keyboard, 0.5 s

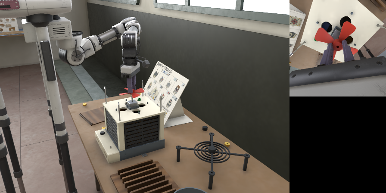R -70 434 1099, 0 100 0, -35 0 -94, 25. Base. Camera 725, -1 40 92, 100 2 0

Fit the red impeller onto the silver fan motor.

> f7 s1 x10
